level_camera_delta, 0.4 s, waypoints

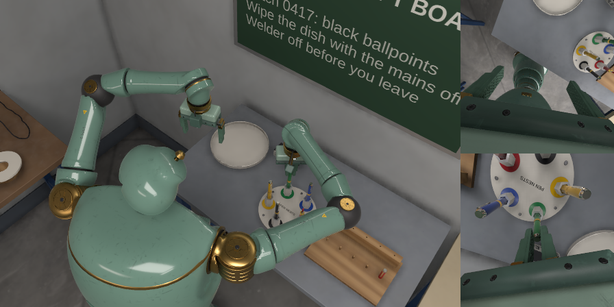R 177 1167 817, 1 100 0, -100 1 3, 13. L -111 965 825, 0 100 0, 93 0 -36, 110. Base. Camera 2166, -2 79 61, 100 3 0

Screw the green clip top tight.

R500501500500533500488 L500500500 B500500500
